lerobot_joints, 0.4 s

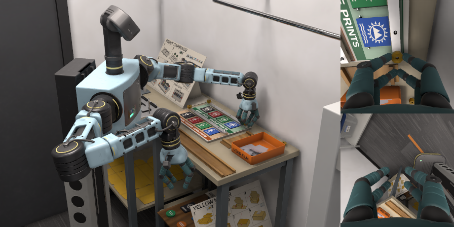R joints 89 88 -78 137 90 -91 -131, 365 -298 191, 17 0 -98, -98 0 -17, 30, tips 19 -23 131, 19 23 131, -19 23 131, -19 -23 131. L joints 52 56 -49 65 -112 88 42, 523 475 29, 0 1 -100, 76 65 1, 17, tips 19 16 131, 19 -17 131, -19 -5 127, -19 6 126. Torso joints 734. Base. Camera 636 -1456 1018, -22 87 -44, 97 24 -2
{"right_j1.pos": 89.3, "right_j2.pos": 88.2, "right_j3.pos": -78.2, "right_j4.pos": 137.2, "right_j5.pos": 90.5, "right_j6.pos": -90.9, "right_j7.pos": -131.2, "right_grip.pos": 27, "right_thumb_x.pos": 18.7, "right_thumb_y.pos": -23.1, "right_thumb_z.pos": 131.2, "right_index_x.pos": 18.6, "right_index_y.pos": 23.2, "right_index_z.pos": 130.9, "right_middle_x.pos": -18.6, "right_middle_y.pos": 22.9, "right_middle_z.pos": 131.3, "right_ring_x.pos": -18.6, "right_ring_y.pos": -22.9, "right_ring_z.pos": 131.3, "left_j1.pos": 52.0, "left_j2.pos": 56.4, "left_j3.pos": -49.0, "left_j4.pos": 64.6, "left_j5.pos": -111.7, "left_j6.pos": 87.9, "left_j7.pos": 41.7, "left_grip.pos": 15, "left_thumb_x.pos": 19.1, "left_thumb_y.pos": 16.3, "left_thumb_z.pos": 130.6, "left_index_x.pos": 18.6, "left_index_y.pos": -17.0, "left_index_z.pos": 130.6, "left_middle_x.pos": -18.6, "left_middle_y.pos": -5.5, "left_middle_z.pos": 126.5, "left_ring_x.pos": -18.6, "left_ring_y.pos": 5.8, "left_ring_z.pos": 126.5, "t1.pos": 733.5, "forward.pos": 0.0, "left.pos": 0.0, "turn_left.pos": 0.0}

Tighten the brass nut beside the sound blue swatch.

{"right_j1.pos": 89.3, "right_j2.pos": 88.5, "right_j3.pos": -78.2, "right_j4.pos": 137.3, "right_j5.pos": 90.5, "right_j6.pos": -90.8, "right_j7.pos": -131.3, "right_grip.pos": 27, "right_thumb_x.pos": 18.7, "right_thumb_y.pos": -23.0, "right_thumb_z.pos": 131.1, "right_index_x.pos": 18.6, "right_index_y.pos": 23.9, "right_index_z.pos": 131.5, "right_middle_x.pos": -18.6, "right_middle_y.pos": 22.9, "right_middle_z.pos": 131.2, "right_ring_x.pos": -18.6, "right_ring_y.pos": -23.5, "right_ring_z.pos": 130.6, "left_j1.pos": 51.0, "left_j2.pos": 62.1, "left_j3.pos": -52.7, "left_j4.pos": 72.0, "left_j5.pos": -107.0, "left_j6.pos": 86.2, "left_j7.pos": -19.7, "left_grip.pos": 2, "left_thumb_x.pos": 18.8, "left_thumb_y.pos": -0.6, "left_thumb_z.pos": 123.7, "left_index_x.pos": 18.6, "left_index_y.pos": 6.5, "left_index_z.pos": 120.1, "left_middle_x.pos": -18.6, "left_middle_y.pos": 5.8, "left_middle_z.pos": 120.5, "left_ring_x.pos": -18.6, "left_ring_y.pos": -5.5, "left_ring_z.pos": 120.5, "t1.pos": 733.6, "forward.pos": 0.0, "left.pos": 0.0, "turn_left.pos": 0.0}
